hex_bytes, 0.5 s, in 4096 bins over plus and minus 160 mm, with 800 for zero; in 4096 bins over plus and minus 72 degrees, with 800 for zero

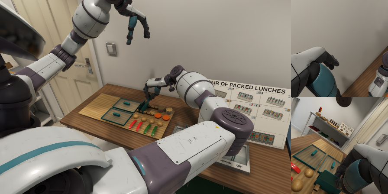R -7 585 848, -27 95 15, -86 -31 40, 0, tips 21 48 153, 30 67 154, 6 67 154. L -51 228 889, 0 100 0, -66 0 -75, 119, tips 22 14 152, 30 -130 154, 6 -130 154. Base. Camera 716, -3 57 82, 100 6 0

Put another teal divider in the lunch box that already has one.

99034158A8077FB800FFF800800800800800800800800800800800800800800800000800800800800800800800800800800800800
